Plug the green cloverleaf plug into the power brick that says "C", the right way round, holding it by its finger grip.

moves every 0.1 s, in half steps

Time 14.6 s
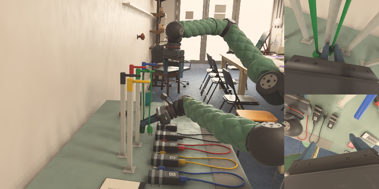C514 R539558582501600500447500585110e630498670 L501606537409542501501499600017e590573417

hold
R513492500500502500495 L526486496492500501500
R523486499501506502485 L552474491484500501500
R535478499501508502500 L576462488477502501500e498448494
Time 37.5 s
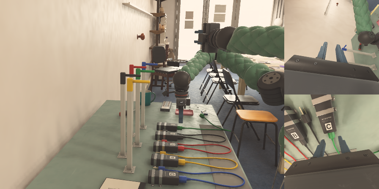C514 R552615579504600499514501599042e620534682 L557509542466500594500600500028e625510374

R520404498e520498504 L502498499
R520416498
R516436497
R510462497
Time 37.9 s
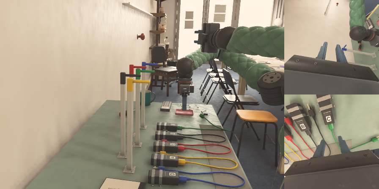C514 R556599579503600499514501599042e625532683 L557509542466500594500600500028e624510374

R506482498
hold
hold
hold
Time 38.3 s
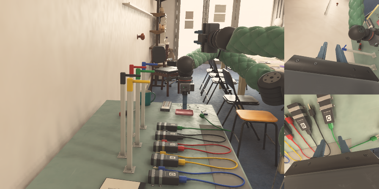C514 R556599579504600499514501599042e625532683 L557509542466500594500600500028e624510374

hold
hold
hold
hold
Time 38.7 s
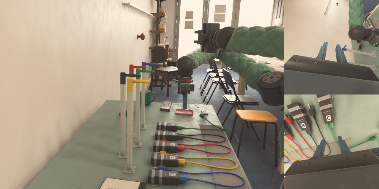C514 R556599579504600499514501599042e625532683 L557509542466500594500600500028e624510374

done
